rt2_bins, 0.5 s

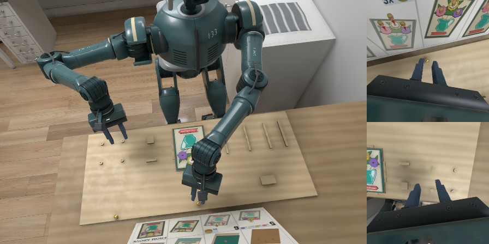R 402 -330 105, 30 7 -95, 22 -98 -1, 38. L 642 -91 53, 34 -17 -93, -47 -88 -1, 22. Base. Camera 821 -126 851, -51 3 -86, 16 99 -5

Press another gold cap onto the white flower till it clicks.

0 128 128 128 128 128 128 166 132 127 116 126 129 128 198 128 128 128
